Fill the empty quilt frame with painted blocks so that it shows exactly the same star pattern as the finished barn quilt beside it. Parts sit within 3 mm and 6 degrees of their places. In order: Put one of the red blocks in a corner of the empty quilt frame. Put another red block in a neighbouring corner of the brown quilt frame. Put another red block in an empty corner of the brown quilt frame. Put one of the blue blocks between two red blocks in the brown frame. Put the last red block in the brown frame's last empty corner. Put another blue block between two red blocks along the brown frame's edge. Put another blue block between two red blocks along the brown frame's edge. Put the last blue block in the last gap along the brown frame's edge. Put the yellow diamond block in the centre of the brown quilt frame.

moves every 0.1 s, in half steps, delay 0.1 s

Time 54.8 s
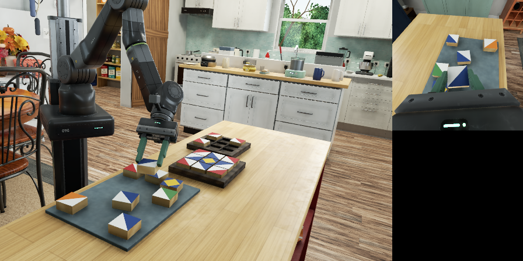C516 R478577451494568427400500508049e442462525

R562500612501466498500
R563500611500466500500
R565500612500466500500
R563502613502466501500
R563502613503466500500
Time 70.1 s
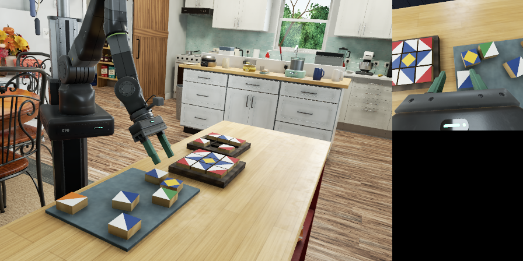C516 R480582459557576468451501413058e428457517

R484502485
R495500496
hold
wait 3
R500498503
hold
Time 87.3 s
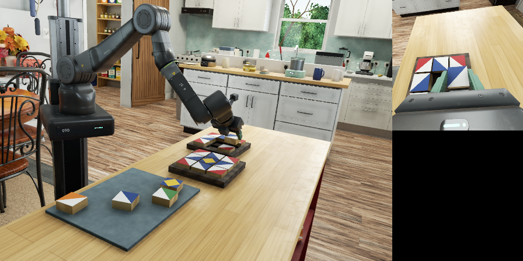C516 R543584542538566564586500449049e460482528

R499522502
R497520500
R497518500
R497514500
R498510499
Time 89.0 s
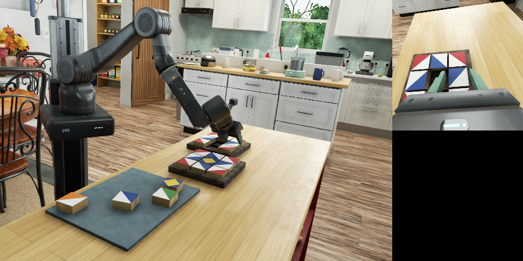C516 R541585539540566563584500446058e459481526

R436466404500528500500
R429478393499532502500
R426486391498532503500
R426488391498532503500
R427492389497534500500
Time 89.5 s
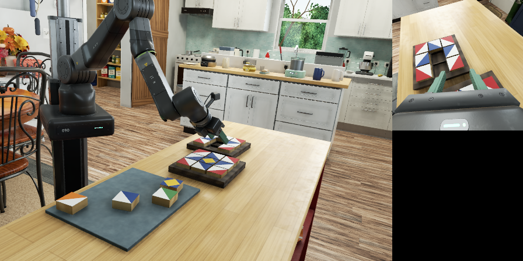C516 R521579508556568547564501423058e443470515

R425492388497534500500
R425496388499532502500
R425496388498532503500
R425500388498534503500
R425500388499534502500
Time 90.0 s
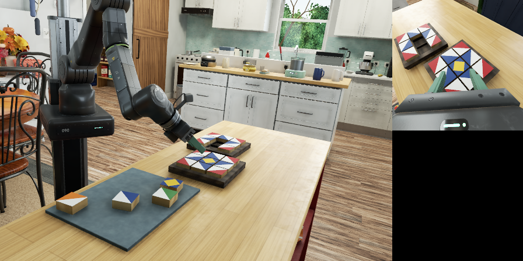C516 R504578481566569529540500408058e427466505

R425500388499534502500
R425502388499534504500
R425504388499534504500
R425506388499534502500
R425506388499534502500
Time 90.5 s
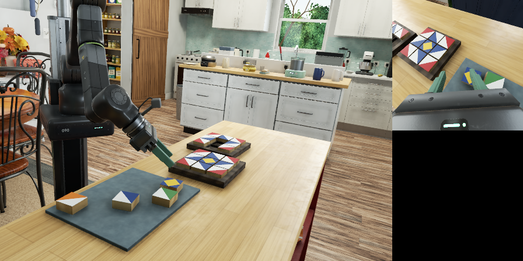C516 R482580447571570505507501400058e413468495

R425506388498534503500
R430510394499532504500
R437510405500528503500
R452508429499522502500
R467504454499514502500
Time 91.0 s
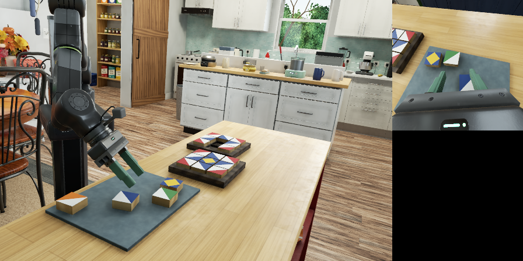C516 R466582424568572489483501401058e403473487

R486502479499508502500
hold
hold
hold
hold
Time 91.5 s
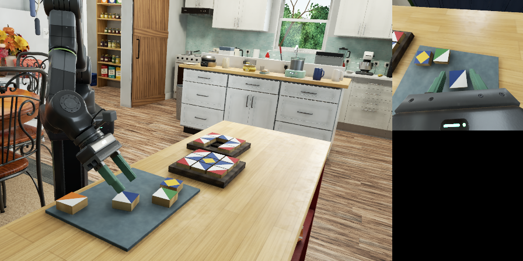C516 R465583421568572486480500402058e402474487

hold
R502498504
hold
R502498504
hold
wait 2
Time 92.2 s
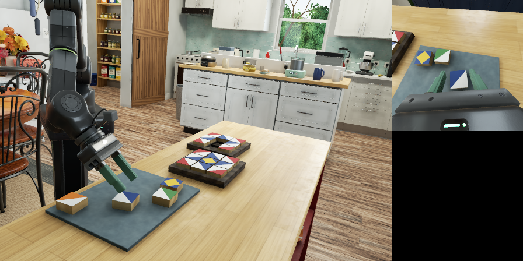C516 R465583421568572486480500402058e402473487

R499510502
R499524502
R500532503
R500530503
R499524502
R499518502
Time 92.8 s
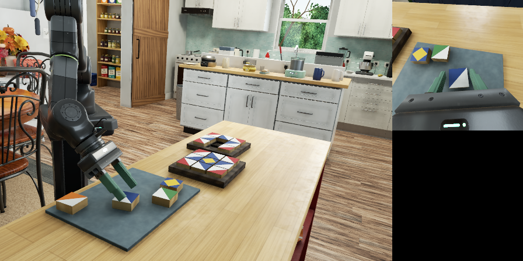C516 R465590421568572486480500402058e404478484

R500512503
hold
hold
R499498502500498500480
hold
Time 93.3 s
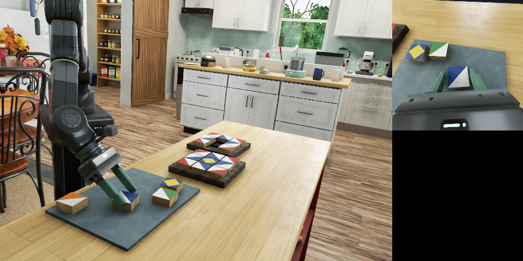C516 R465592421568572486480500402058e404479483

hold
hold
hold
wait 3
R502482501
R503462505
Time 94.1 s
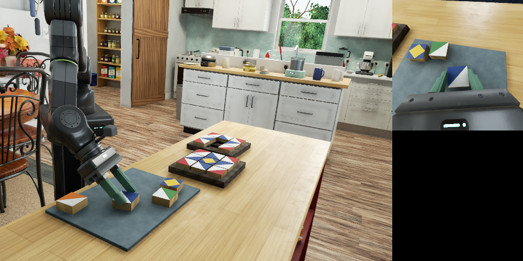C516 R465591421568572487481500402049e404479484

R511444524500502503500
R523440549501504508500
R541452578502506514500
R555470599504508518500
R559484610506510518500
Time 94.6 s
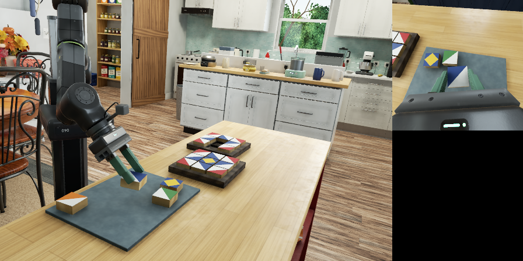C516 R471579433562577485477500403049e409464497

R560490611505510517500
R559494613504508514500
R559496613503508512500
R557500611504508511500
R557502611504510508500
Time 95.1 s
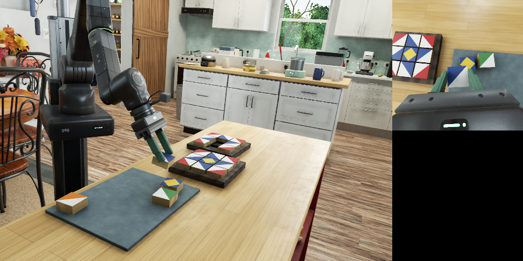C516 R488577463549586483469499405049e421455514

R557502611503510505500
R558502614503508502500
R556502613502508501500
R557504611500510500500
R557506611498510496500
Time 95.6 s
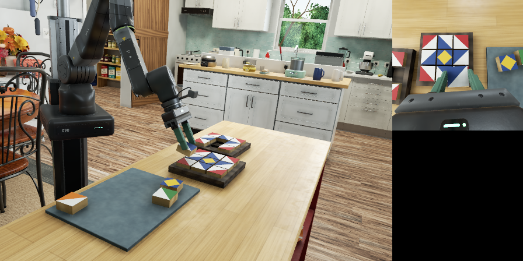C516 R503578492544588481460500408049e433452529

R556508607498508493500
R547506596496508492500e534506547
R541504581496506489500e527508537
R537504572496506489500
R539506579494506485500
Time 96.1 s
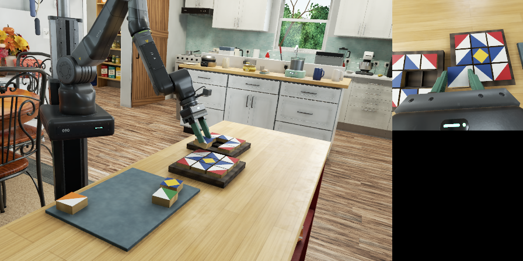C516 R518581520549583474453500412049e443454543

R542508586489506479500
R534508570489506479500
R521504547491504483500
R510500523496502489500
R501498508498500496500
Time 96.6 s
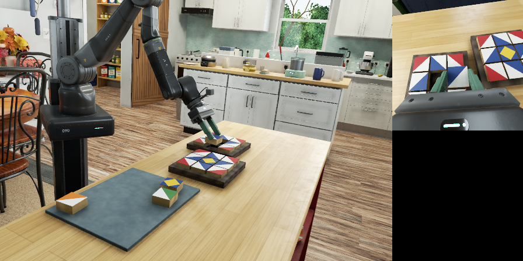C516 R525583535559573465449500414049e451458552

R497498500
hold
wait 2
R497498498
R495498496
hold
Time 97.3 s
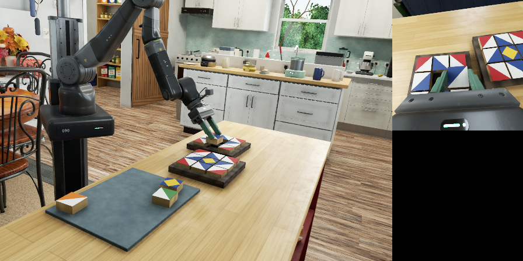C516 R525583535559572465449500414049e451458552

hold
hold
R497510500
R497520500
R497522500
R497520500
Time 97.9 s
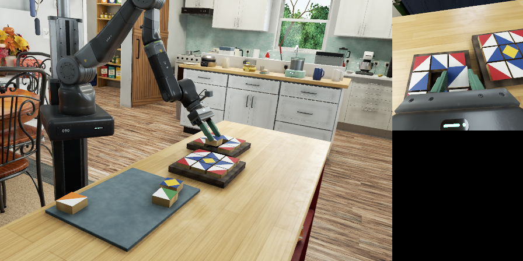C516 R525586535559572465449500414049e453461551

R497518500
R499516502
R497514500
R498508499500500500510
R497502500500500500509
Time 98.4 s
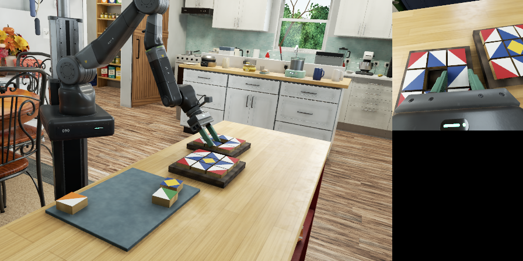C516 R525591535559573465449500414049e456464550

hold
hold
hold
hold
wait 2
R498482499
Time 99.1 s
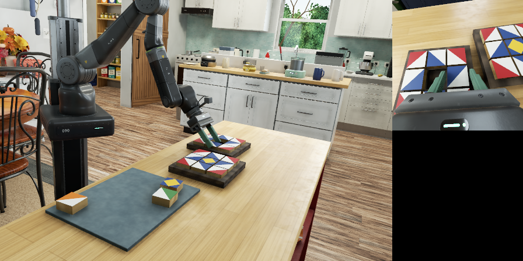C516 R525591535559573465449500414058e456464550

R495464493500502500500
R483452464500516497500
R469452430500530497500
R460462399498542499500
R453474382498550499500
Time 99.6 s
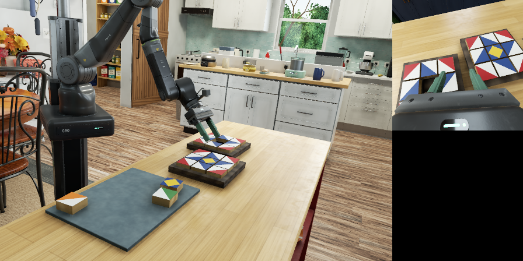C516 R519580518550572452431500428058e449457549

R449486374498554499500
R446490371497556500500
R447494374497556500500
R447498374497556500500
R447500374497554500500
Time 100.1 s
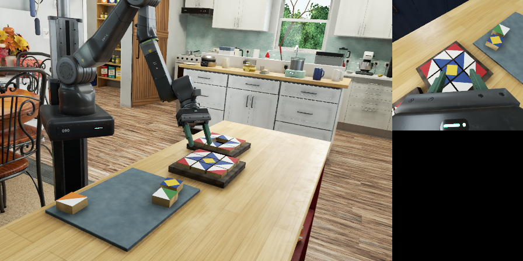C516 R507579488525571434406500465058e449459542

R445502375497554500500
R447504377497554500500
R449508381497554500500
R451512388497550500500
R457512400497544500500
